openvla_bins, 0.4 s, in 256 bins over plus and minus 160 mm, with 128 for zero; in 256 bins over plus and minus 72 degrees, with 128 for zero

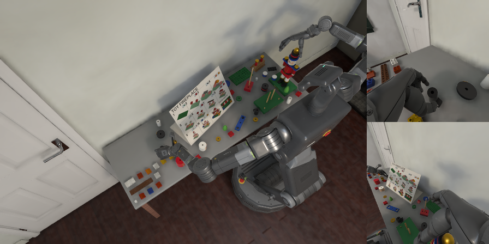R 624 -406 1576, -16 79 59, -88 -39 28, 96, tips 15 -12 123, 21 106 124, 4 106 125, -13 107 122, -28 104 102. L -138 175 1758, -7 -4 100, 96 -29 5, 29, tips 15 -17 124, 15 -77 126, 6 -44 74, -10 -40 66, -21 -39 60. Base. Camera 1684, -8 -45 -89

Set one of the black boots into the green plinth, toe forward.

128 128 128 128 128 128 255 128 128 128 128 128 128 128 128 128 128 128 128 128 128 128 127 128 136 128 128 128 46 128 124 128 128 133 128 128 128 128 128 128 128 128 128 128 128 128 128
